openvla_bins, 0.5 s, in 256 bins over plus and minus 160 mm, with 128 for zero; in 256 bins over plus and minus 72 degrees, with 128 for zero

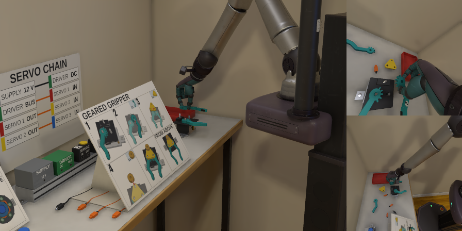R 48 -41 1978, 1 96 29, -65 -21 73, 13, tips 15 27 124, 15 66 125, 7 44 64, -10 42 57, -22 42 52. Base. Camera 650, -1 -95 -30

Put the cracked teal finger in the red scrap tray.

92 116 210 128 143 132 0 129 132 127 128 124 127 128 129 127 129 129 128 129 128 127 128 128 128
